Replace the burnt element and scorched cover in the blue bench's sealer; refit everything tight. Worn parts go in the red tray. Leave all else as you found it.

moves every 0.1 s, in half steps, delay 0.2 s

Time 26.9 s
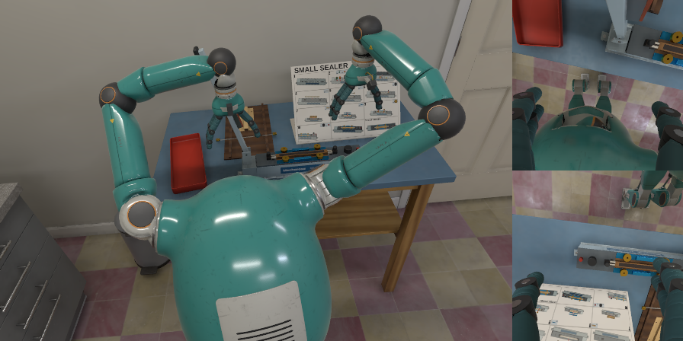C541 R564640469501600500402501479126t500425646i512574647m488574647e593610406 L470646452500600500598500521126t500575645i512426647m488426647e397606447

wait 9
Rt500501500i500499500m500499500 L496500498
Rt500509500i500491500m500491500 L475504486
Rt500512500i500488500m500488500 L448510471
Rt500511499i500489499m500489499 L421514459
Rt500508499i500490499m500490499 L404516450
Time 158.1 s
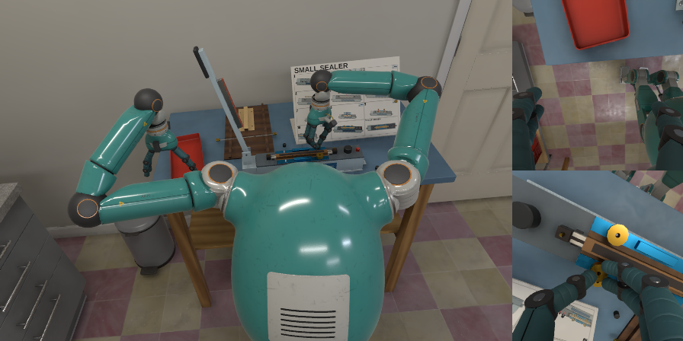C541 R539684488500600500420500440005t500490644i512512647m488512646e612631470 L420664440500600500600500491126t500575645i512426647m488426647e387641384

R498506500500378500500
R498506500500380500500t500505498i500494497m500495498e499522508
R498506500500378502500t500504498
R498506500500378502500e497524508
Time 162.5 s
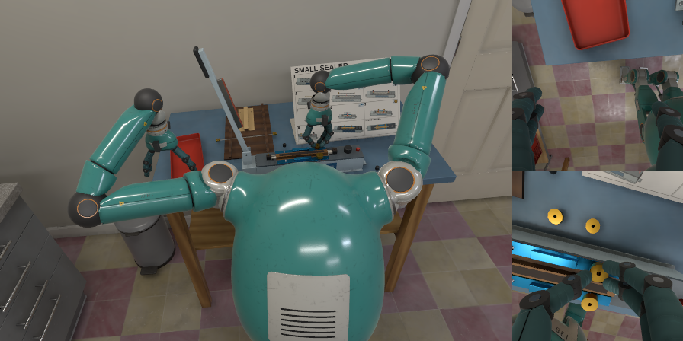C541 R539684488500600500594500534012t500485645i512514646m488513646e608609461 L420664440500600500600500490126t500575645i512426647m488426647e387642384

R500502500502380502500
R500502500502380500500t500503499i500496499m500496499
R500502500502378500500t500504499m500495499e507528514
R500502500502378500500t500505498i500496499m500495498
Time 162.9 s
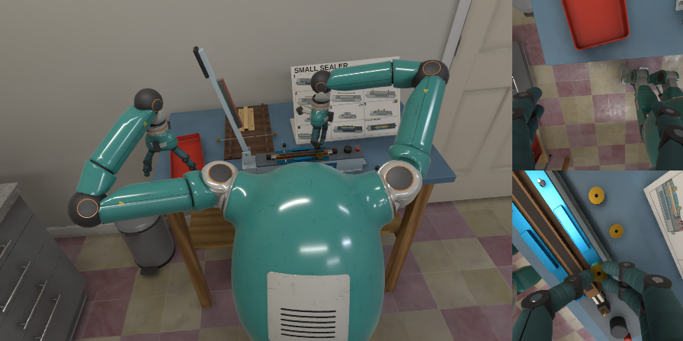C541 R539684487500600500544500590009t500487644i512513646m488513646e610614463 L420664440500600500600500490126t500575645i512426647m488426647e387641384

R500502500502380502500t500505498i500495499m500494498e505526512
R500504500500380502500t500505498i500495498
R500504500502380500500i500494498m500493497e501524512
R500504500502378500500
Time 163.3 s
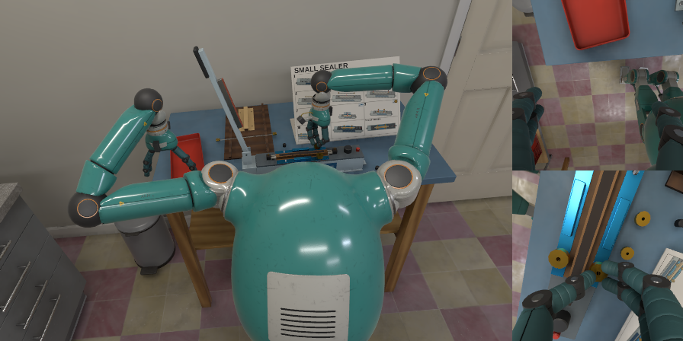C541 R540684488500600500448500585006t500489643i512512646m488512646e612620466 L420664440500600500600500491126t500575645i512426647m488426647e387642384

R500504500502378500500e501522510
R500504500500380500500
R500504500500380500500e501522510
R500504500500378502500
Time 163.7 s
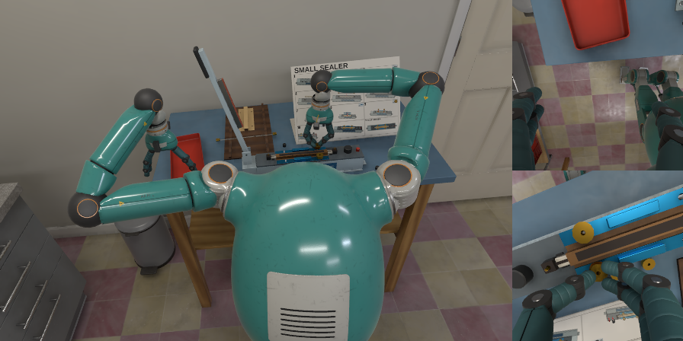C541 R539684488500600500401500513006t500489643i512512646m488512646e612625468 L420664440500600500600500490126t500575645i512426647m488426647e387642384

R500504500502378502500e503522508
R500504500502380500500
R500504500502380500500
R500504500500380500500e499520508
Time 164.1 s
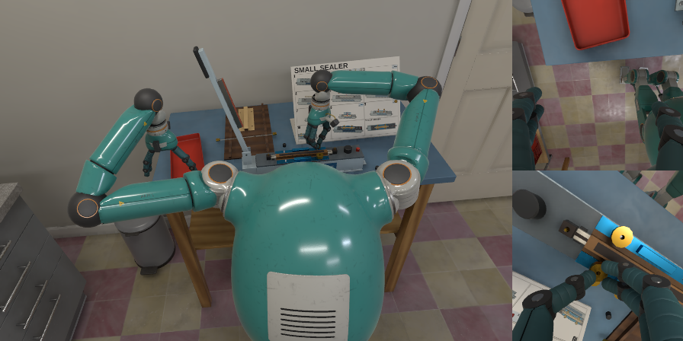C541 R539684488500600500428500431006t500489643i512512646m488512646e612630470 L420664440500600500600500490126t500575645i512426647m488426647e387641384

R500506500500380500500
R500506500502378502500
R500506500502380502500e498520506
R498506500502380500500
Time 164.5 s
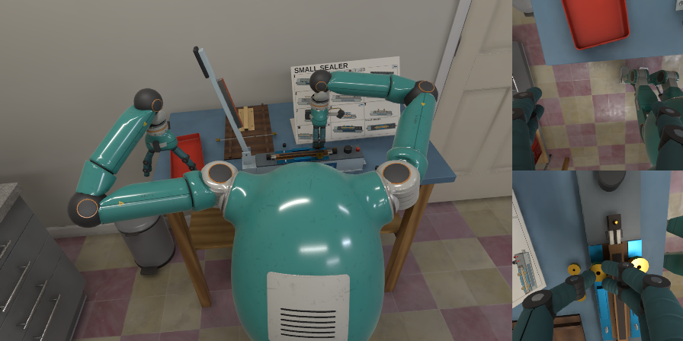C541 R539684488500600500508500400006t500489643i512512646m488512646e612634472 L420664440500600500600500490126t500575645i512426647m488426647e387641384

R498506500500388500500
R500506500500428500500
hold
hold
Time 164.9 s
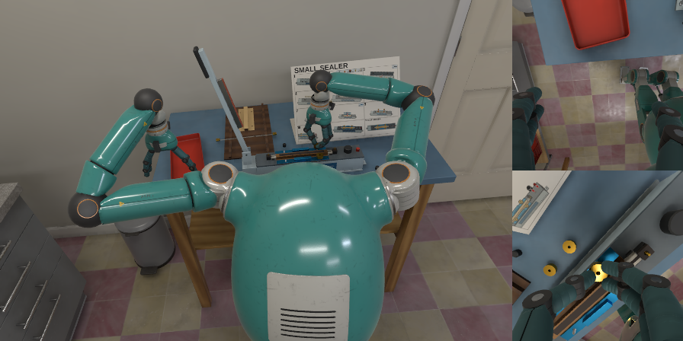C541 R539684488500600500579500438006t500489643i512512646m488512646e611639473 L420664440500600500600500491126t500575645i512426647m488426647e387642384

hold
R498500502t500504499i500496499m500495498
R498496502500506500500t500499500i500500499m500500499
R500494502500544500500t500491502i500507501m500507501e502486496
R500496500498584500500t500489502i500509501m500509501
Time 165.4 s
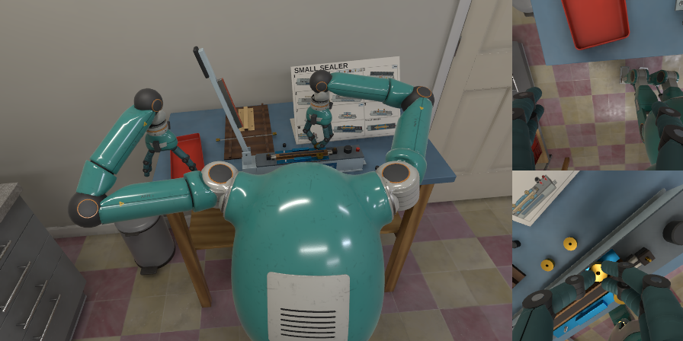C541 R539684488500600500582500442006t500489643i512512646m488512646e611639474 L420664440500600500600500490126t500575645i512426647m488426647e387642384

R500498500498602500500e501476492
R502502500498606498500
R502498500500606498500
R502500500500606500500e503480492
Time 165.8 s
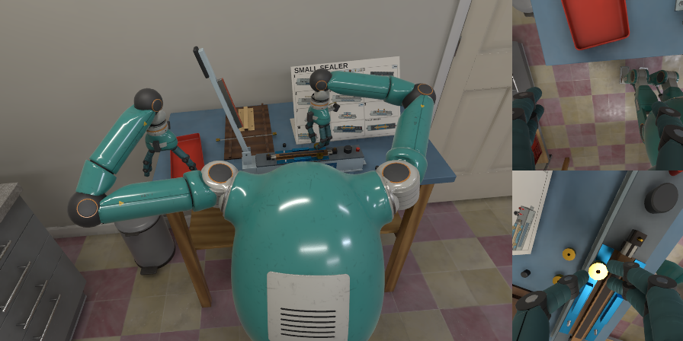C541 R539683488500600499543500410022t500480645i512520646m488519647e612636473 L420664440500600500600500490126t500575645i512426647m488426647e387641384

R502500500498606500500
R502500500498606498500
R500500500498606498500e501480492
R500500500500606500500
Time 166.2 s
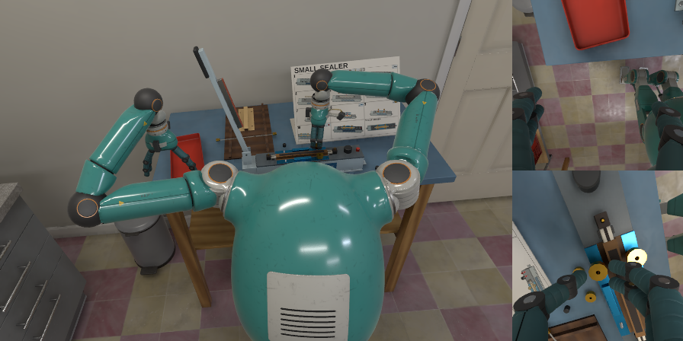C541 R539683488500600500466500406025t500478645i512521647m488521647e612632471 L420664440500600500600500490126t500575645i512426647m488426647e387641384

R500500498500606500500
R500500498498606498500e497478492
R500500500498606498500
R500500500498598500500
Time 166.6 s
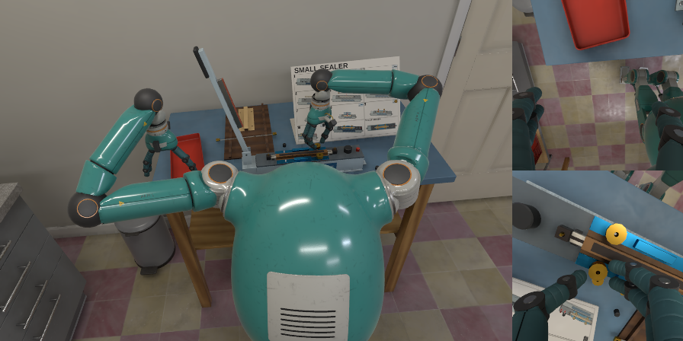C541 R539683488500600500409500459025t500478645i512521647m488521647e612628469 L420664440500600500600500491126t500575645i512426647m488426647e387641384

R502508498500562500500
R502514500500524500500
R500514500
R500508500t500504500i500496500m500495500
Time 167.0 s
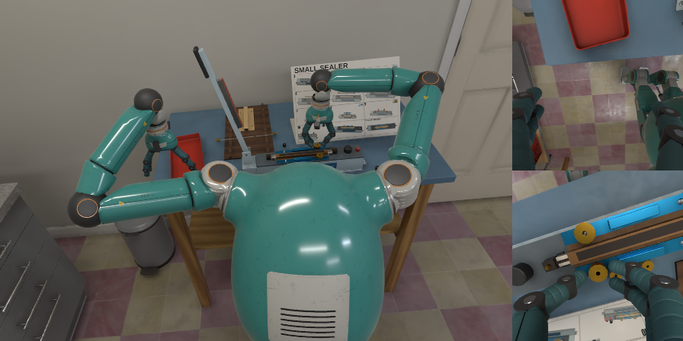C541 R539684488500600500403500523025t500478645i512521647m488521647e612625468 L420664440500600500600500490126t500575645i512426647m488426647e387641384

R500504500t500505500i500495500
Rt500505500i500495500m500494500
Rt500505500i500495500m500494500
Rt500501500i500499500m500499500
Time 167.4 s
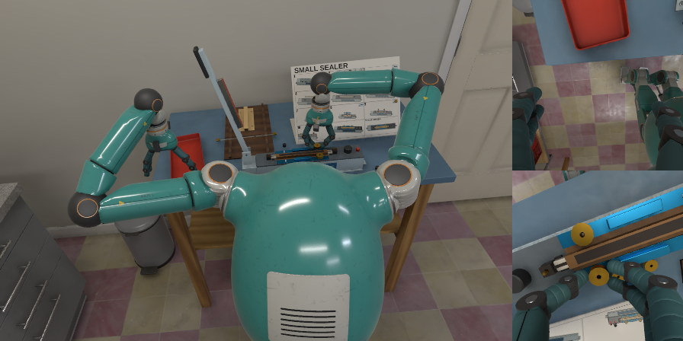C541 R540686488500600500403500525020t500481645i512518647m488518647e612626468 L420664440500600500600500490126t500575645i512426647m488426647e387641384

Rt500506498i500496498m500496498
Rt500510495i500493497m500492496
Rt500513494i500491496m500490495
Rm500490496
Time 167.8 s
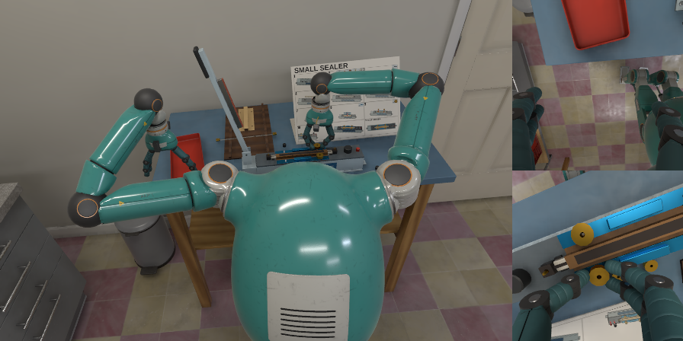C541 R540686488500600500403500525016t500483646i512516647m488516647e612626468 L420664440500600500600500490126t500575645i512426647m488426647e387641384

Ri500491497
Rm500490497
hold
hold
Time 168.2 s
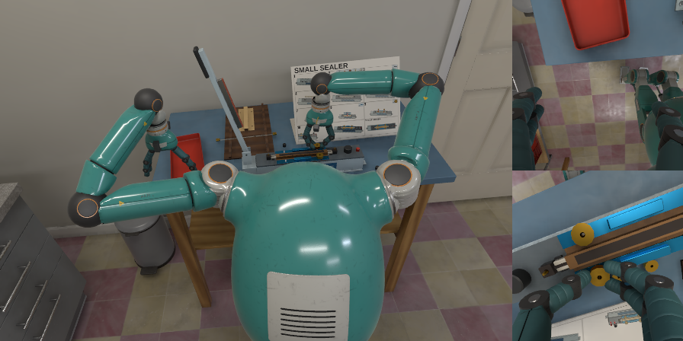C541 R540686488500600500403500525014t500484645i512515646m488515646e612626468 L420664440500600500600500490126t500575645i512426647m488426647e387641384

R498498500500472500500e498498500
R498496500502448500500
R498496500502450500500
R498494500500466500500
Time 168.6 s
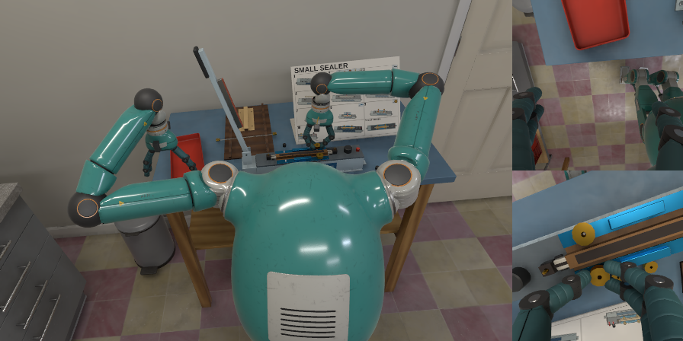C541 R540686488500600500401500517014t500484645i512515646m488515646e612626468 L420664440500600500600500490126t500575645i512426647m488426647e387641384

R500490502500482500500
R500490500
R500494500
hold
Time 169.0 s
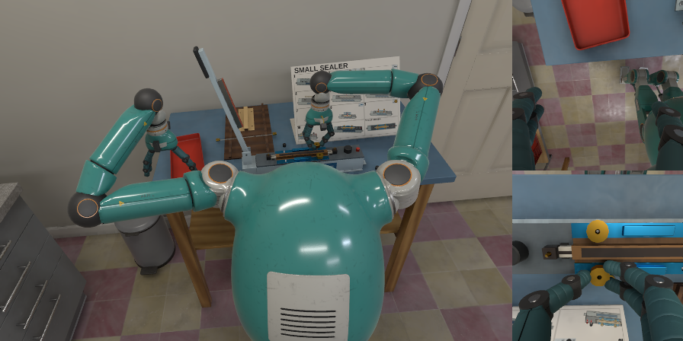C541 R539685488500600500400500490014t500484645i512515646m488515646e612627469 L420664440500600500600500491126t500575645i512426647m488426647e387641384

hold
R504486506
R511474513500502500500
R524488530500504500500
